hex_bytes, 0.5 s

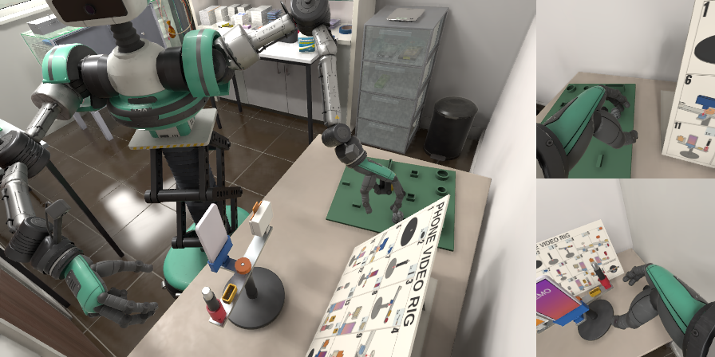R -291 509 281, 72 64 26, 33 1 -94, 72, tips 14 3 124, 24 90 126, 6 91 125, -10 40 66, -21 39 60. L 218 624 527, 0 88 -48, -100 0 0, 48, tips 15 -15 124, 23 -78 126, 6 -78 126, -10 -41 66, -21 -39 60. Base. Camera 721, -8 68 73, 99 12 0

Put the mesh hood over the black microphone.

8008008008008008003F08008008008008008008008008008008008008008008005C457988F8DB7CE66E80D800800800800800800800800800800800800800800800800800800
